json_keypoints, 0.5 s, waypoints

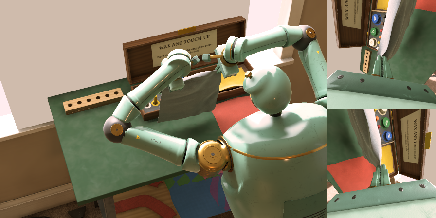R 481 56 1056, 52 1 -85, 85 0 52, 3. L 483 259 1053, 52 0 -86, -86 1 -52, 2. Base. Camera -755 707 2272, 66 -23 -72, -34 -94 -2
{"right": {"points": [418.3, 54.9, 1158.1, 471.0, 55.8, 1049.7, 490.3, 55.8, 1061.5]}, "left": {"points": [421.6, 258.8, 1156.3, 473.8, 259.4, 1047.7, 493.0, 259.3, 1059.3]}, "base": [0.0, 0.0, 0.000]}

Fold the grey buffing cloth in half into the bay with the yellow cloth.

{"right": {"points": [432.6, -22.0, 1169.4, 489.8, -21.2, 1063.3, 508.8, -21.3, 1076.0]}, "left": {"points": [436.8, 182.0, 1162.8, 491.8, 182.9, 1055.4, 512.9, 182.7, 1069.1]}, "base": [0.1, -0.1, 0.000]}
